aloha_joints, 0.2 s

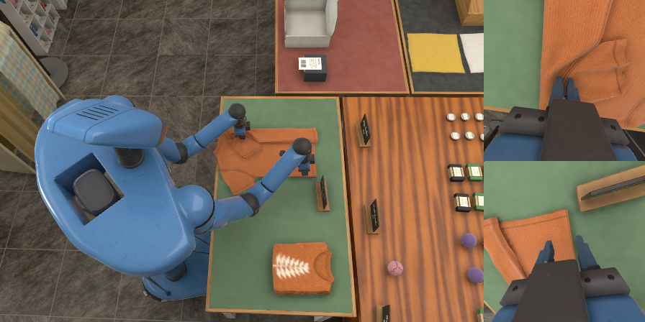R joints -2 29 88 -4 -110 43, 617 -208 77, 13 -6 -99, -66 -75 -4, 45. L joints -11 17 97 1 -111 -31, 531 129 18, 5 -2 -100, -66 -75 -2, 10. Torso joints 619. Base. Camera -10 -641 1699, 24 36 -90, 77 -64 -5
[-0.184, 0.295, 1.692, 0.011, -1.930, -0.537, 0.10, -0.042, 0.510, 1.539, -0.072, -1.922, 0.742, 0.48, 0.619, 0.000, 0.000, 0.000]

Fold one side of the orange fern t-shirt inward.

[-0.183, 0.294, 1.699, 0.015, -1.933, -0.536, 0.10, -0.041, 0.510, 1.537, -0.072, -1.920, 0.742, 0.48, 0.619, 0.000, 0.000, 0.000]
